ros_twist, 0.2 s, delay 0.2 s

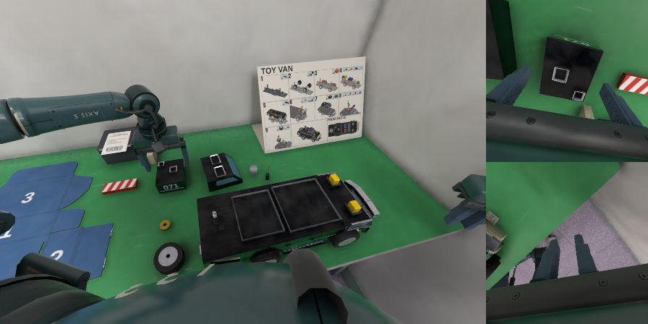R 433 -381 114, 1 -1 -100, 0 -100 1, 23. L 445 356 78, 1 0 -100, -48 88 -1, 104. Base. Head 16 46. Camera 107 22 511, 67 19 -72, 27 -96 0

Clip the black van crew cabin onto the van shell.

right_twist: {linear: {x: 0.000, y: 0.000, z: 0.000}, angular: {x: 0.00, y: 0.00, z: 0.00}}
right_gripper: {position: 0.023}
left_twist: {linear: {x: -0.001, y: 0.000, z: -0.088}, angular: {x: 0.00, y: 0.00, z: 0.00}}
left_gripper: {position: 0.104}
cmd_vel: {linear: {x: 0.000, y: 0.000}, angular: {z: 0.00}}
head: {pan: 0.00, tilt: 0.00}
